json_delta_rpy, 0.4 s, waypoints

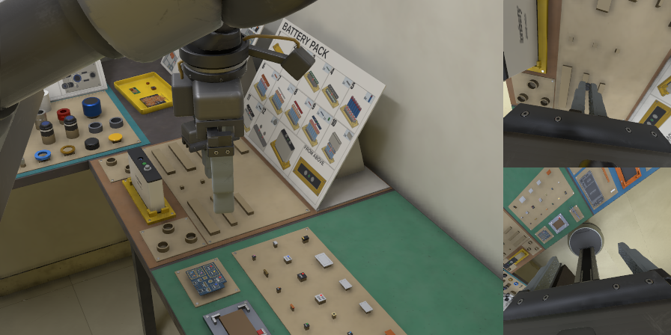R 372 -107 458, 0 0 -100, 0 -100 0, 110. L 377 467 75, 1 0 -100, 93 36 1, 9. Base. Camera 350 -723 868, 8 83 -55, 99 -10 -1

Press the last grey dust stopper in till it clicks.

{"right": {"position": {"x": 0.1, "y": -0.4, "z": 0.0}}, "left": {"position": {"x": -88.4, "y": 29.8, "z": 31.0}, "rotation": {"roll": -0.2, "pitch": 0.2, "yaw": 0.0}, "grip": 0.00}}
